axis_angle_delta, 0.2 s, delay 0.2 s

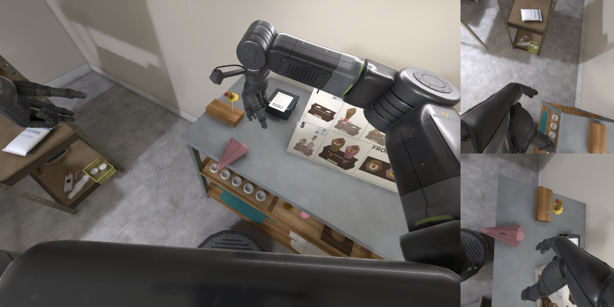R 455 -59 214, -41 -37 -83, 82 26 -52, 88, tips 15 -5 125, 24 99 126, 6 98 125, -10 41 66, -21 39 59. L 370 414 320, 50 -56 -66, -3 -77 64, 96, tips 15 12 123, 23 -104 125, 7 -106 126, -10 -41 66, -21 -39 60. Base. Head 3 57. Camera 62 7 617, 54 3 -84, 6 -100 0

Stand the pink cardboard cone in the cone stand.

right position: -2.0 3.6 -0.6; rotation: 0.95 0.27 0.18 18.0; thumb: 0.0 0.0 0.0; middle: 0.0 0.0 0.0; ring: 0.0 0.0 0.0; little: 0.0 0.0 0.0
left position: 0.0 -0.1 0.0; rotation: 0.55 -0.54 -0.63 0.1; thumb: 0.0 0.0 0.0; index: 0.1 -0.1 0.0; middle: 0.0 0.0 0.0; ring: 0.0 0.0 -0.1; little: 0.0 0.0 0.0
base: 0.0 0.0 0.0
head: -0.1 0.0
